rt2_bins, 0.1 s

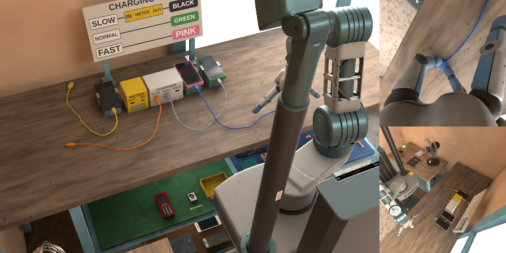R 408 -214 18, 0 0 -100, 100 -7 0, 12, tips 0 -15 158, 121 0 141, 0 16 158, -121 0 141. Base. Camera -489 534 1123, 62 -26 -74, -38 -92 0

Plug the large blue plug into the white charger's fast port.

0 129 128 135 128 128 130 255 128 129 127 127 128 129 128 127 127 129 128 129 128 128 128
